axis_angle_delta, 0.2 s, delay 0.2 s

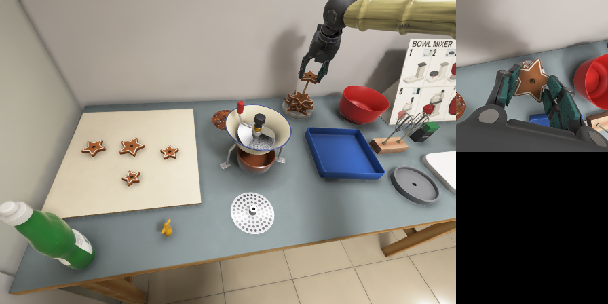R 808 -597 178, 24 -24 -94, -70 -71 0, 53. Base. Camera 314 38 555, 55 -35 -76, -45 -89 8

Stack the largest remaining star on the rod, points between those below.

position: -0.2 0.0 -1.4; gripper: 5.2
base: 0.0 0.0 0.0
